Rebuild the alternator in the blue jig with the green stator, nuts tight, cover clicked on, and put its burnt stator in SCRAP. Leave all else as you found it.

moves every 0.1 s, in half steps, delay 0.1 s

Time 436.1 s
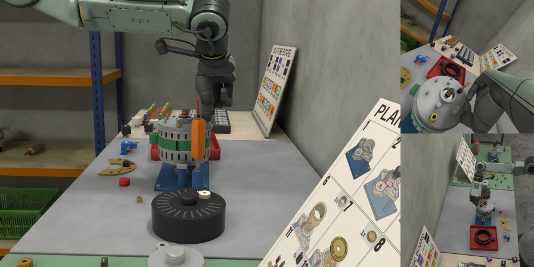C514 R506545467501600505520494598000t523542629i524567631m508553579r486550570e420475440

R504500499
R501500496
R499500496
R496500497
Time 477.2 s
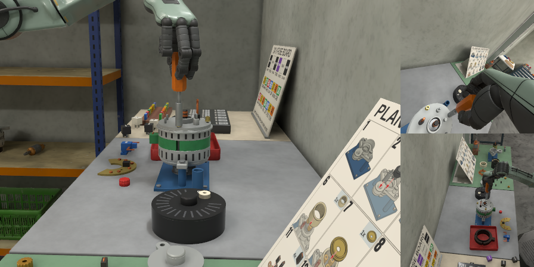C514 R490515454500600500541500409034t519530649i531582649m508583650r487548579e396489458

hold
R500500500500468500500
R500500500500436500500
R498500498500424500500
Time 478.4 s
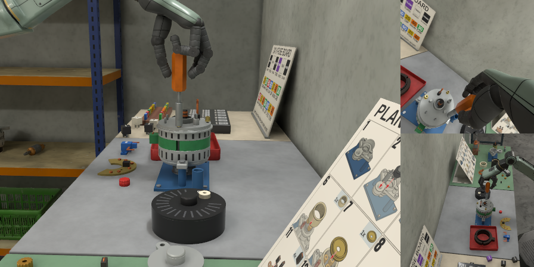C514 R489515454500600499600500508034t519530649i531582649m508583650r487548579e382495447

R502500500502426500500
R502500500502424500500
R500500498502422500500
R500500498500420500500t500502500i500499500m500498500
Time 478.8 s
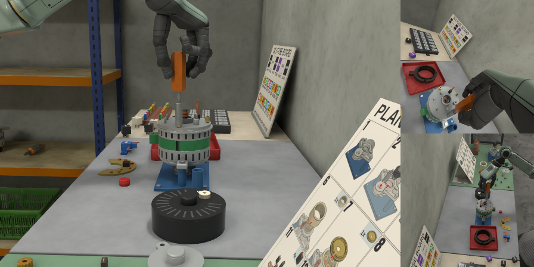C514 R490515454500600500580500560034t519530649i531582649m508583650r487548579e390492442

R500500498500420500500t500506500i500495500m500494500
R500498500502432502500t500509500i500492500m500491500
R500498500502462502500t500504500i500497500m500495500
R500500500500500502500t500499500m500499500
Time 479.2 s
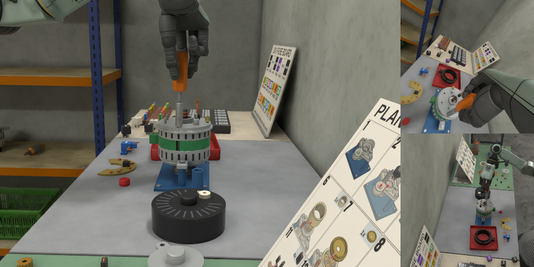C514 R490515454501600500534500594024t519535649i531578650m508577650r487548579e404486438

R498500500500542502500t501505499i499499500m500498499r500500499
R498500502500570500500t501513497i499495499m500495498r500500497
R498500502500578500500t502518495i499492498m500493497r500500496
R498500502500580500500m500492497
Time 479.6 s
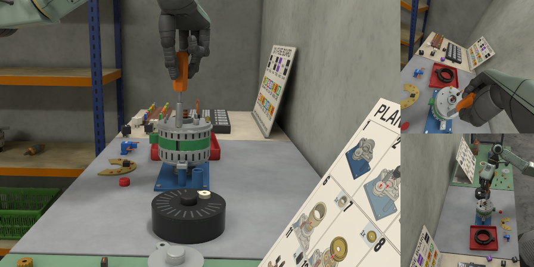C514 R490515454499600500555500583022t520536649i531577650m508576650r487548578e398488439

R500500500500578498500t501516495i499491497m500491497r500500497
R500498500498576498500r500500497
R500498502498574500500r500500497
R500500502498574500500r500501497
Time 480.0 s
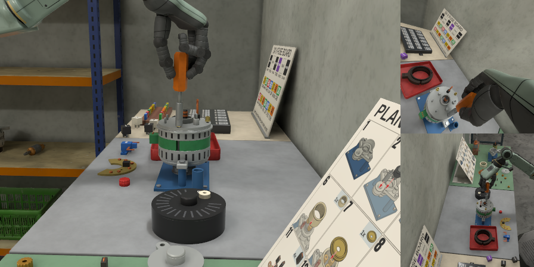C514 R490515454499600500592500539020t520537648i531576649m508575650r487549574e386494444

R502498500498574498500
R500498500500572498500r500501497
R500500500500572500500
R500500502498574500500i499492498r500501498
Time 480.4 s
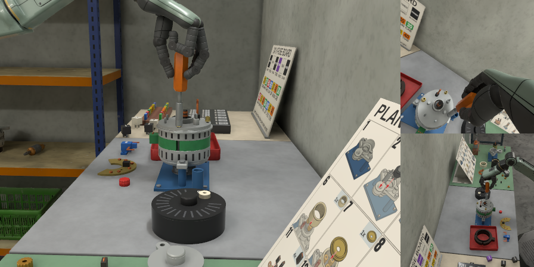C514 R490515454500600501599500484020t520537648i531576649m508575650r487550570e381495448

R502498502498576500500t501508498i499496499m500496499r500501500
R502498502500578500500t500499500i499500500m500500501r500500501
R502498500500578502500i500501500m500501500
R502500500498580502500r500499501
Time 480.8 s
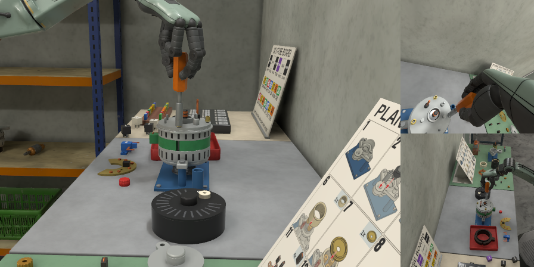C514 R490515454500600501574500433021t520536648i531577650m508576650r487550569e387493454

R500500500498560502500t500500499i500501500m500501500
R500498502500528502500t500499500i500502500m500502500
R500500500500488500500t500495500i500505500m500506500r500500501
R500498500500450500500t500495500i500505500r500499505
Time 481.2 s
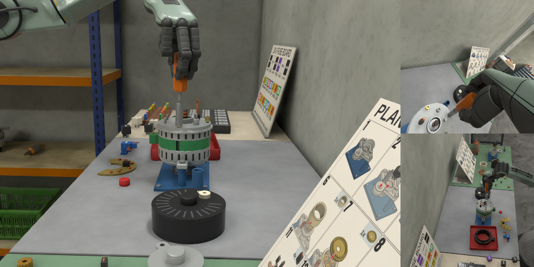C514 R490515454500600500541500409025t519534648i531579650m508578650r487550570e396489458

R498498500500428500500t500496500i500503500r500499507
R498500500500420500500r500499506
R498500500500420500500r500500504
R500500500500424498500
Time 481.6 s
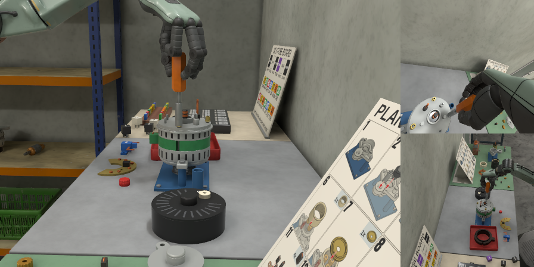C514 R490515454499600500578501437034t519530648i531583650m508583650r487548577e387493453

R500500500500428498500r500500502
R500500500500428500500
R500500500502426500500
R500500498502428498500
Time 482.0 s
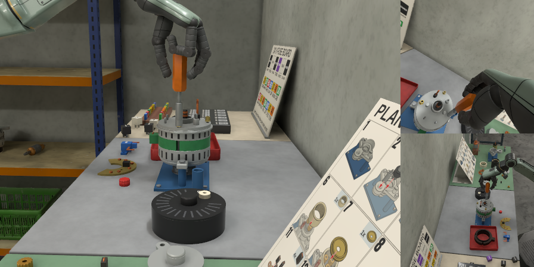C514 R490515454499600499599500489035t519529648i531583650m508583650r487548580e382495448

R500500498502428498500
R500500500502426500500
R500500500502424500500
R502500498500422500500
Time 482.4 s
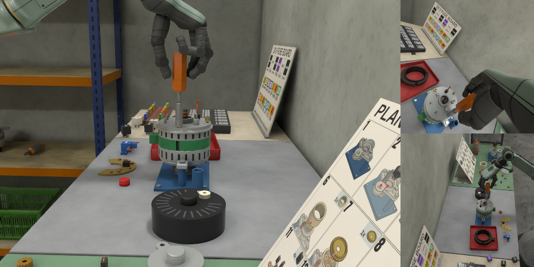C514 R489515454500600500590500543035t519529648i531583650m508583650r487548580e386493444

R500500498500420500500i500499500m500498500
R500498500502422502500t500504500i500496500m500495500
R500498500502424502500t500508500i500492500m500495500
R500498500500448502500t500510500m500495500
